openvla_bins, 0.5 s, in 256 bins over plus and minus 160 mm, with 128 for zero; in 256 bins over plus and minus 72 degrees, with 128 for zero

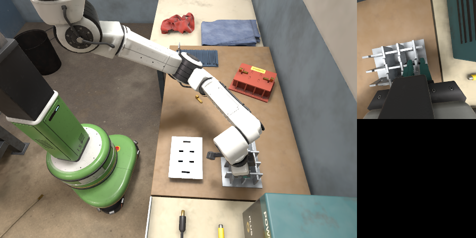R 241 188 761, 43 53 73, -6 83 -56, 20. Base. Camera 823, -3 -56 -83

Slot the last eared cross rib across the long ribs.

121 87 94 128 125 124 54 128 128 128
